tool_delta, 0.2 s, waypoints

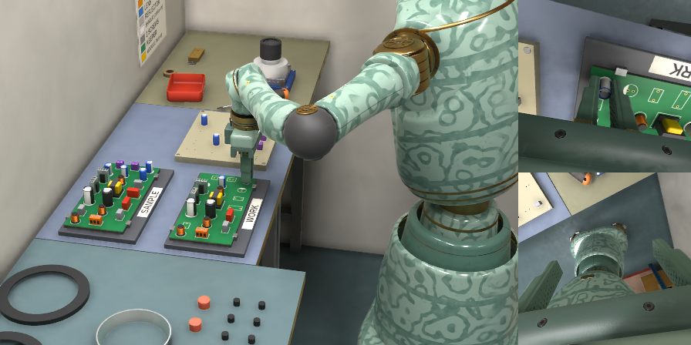R 173 652 2010, 0 100 0, 39 0 92, 110. L -17 931 1576, 0 100 0, -19 0 -98, 13. Base. Camera 953, 0 51 86, 100 -1 0

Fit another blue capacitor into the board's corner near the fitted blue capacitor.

R500500500 L500500502500500500487 B500500500
